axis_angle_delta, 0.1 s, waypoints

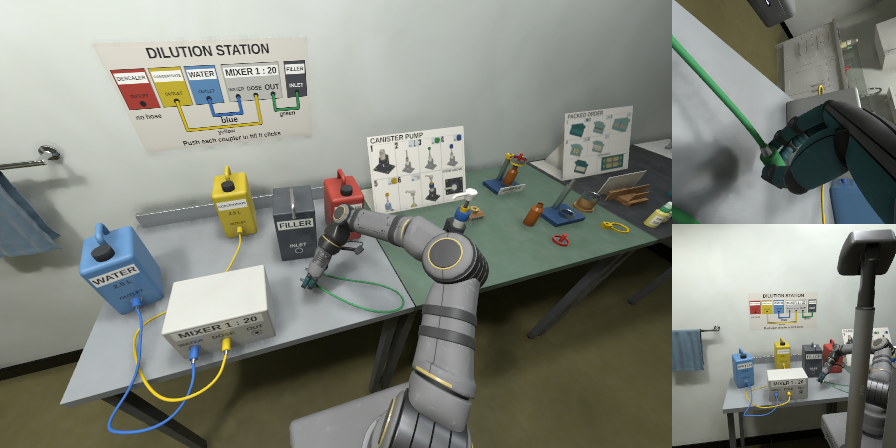R 479 83 46, 20 34 -92, -75 65 8, 12, tips 12 24 104, 21 49 106, 6 49 105. Base. Camera 21 135 658, 73 -21 -65, -27 -96 0

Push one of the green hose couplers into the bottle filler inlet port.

position: -0.5 0.4 0.6; rotation: 0.05 -0.07 -1.00 20.5; gripper: 0.0; thumb: 0.1 1.3 -0.4; index: -0.2 -0.7 -0.2; middle: -0.1 -0.5 -0.2
base: -0.1 -0.1 0.0
